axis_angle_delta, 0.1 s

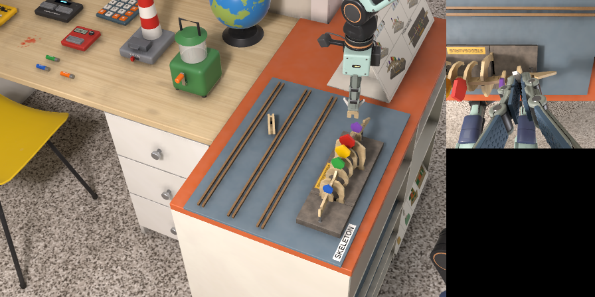R 438 -105 182, 0 0 -100, 26 -97 0, 5. Base. Camera 106 1025 1277, 37 -58 -73, -88 -46 -9

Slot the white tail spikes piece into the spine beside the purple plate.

position: -1.2 -1.4 -0.6; rotation: -0.06 0.06 -1.00 8.5; gripper: 0.0
